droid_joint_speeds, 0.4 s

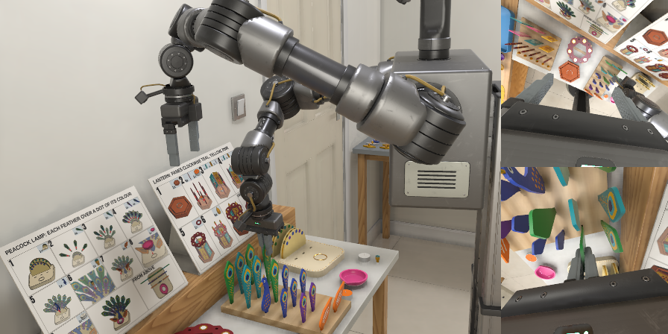R joints 86 8 -124 90 -66 -3 98, 478 -148 883, -4 -18 -98, 97 -26 0, 4. L joints 121 7 -111 73 -84 34 152, 585 114 1245, 0 0 -100, 0 -100 0, 110. Torso joints 854. Base. Camera 100 1225 1571, 27 -92 -29, -96 -27 -6

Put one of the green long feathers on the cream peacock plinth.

[0.12, 0.88, 0.01, 0.71, 0.43, -0.36, -0.28, 1.00, 0.00, 0.00, 0.00, 0.00, 0.00, 0.00, 0.00, 0.00, -0.001, 0.000, 0.000, 0.000]
